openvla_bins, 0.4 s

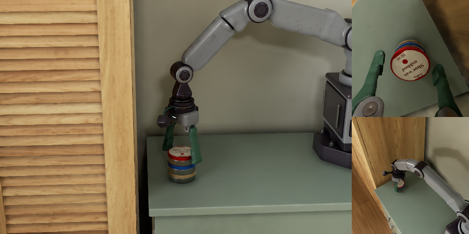R 15 92 1530, 1 93 36, -66 -27 71, 100. Camera 709, 0 -93 -36

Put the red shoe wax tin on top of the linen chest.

128 129 129 128 128 128 153
